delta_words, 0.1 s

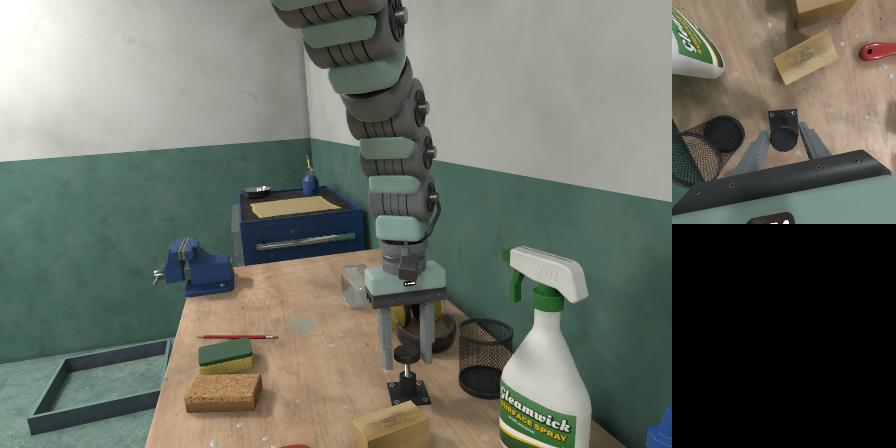R 86 366 618, 0 100 0, -99 0 -16, 51. Base. Camera 434, -2 23 97, 100 7 0

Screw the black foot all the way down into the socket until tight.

R up 1 ccw 28 B500500500
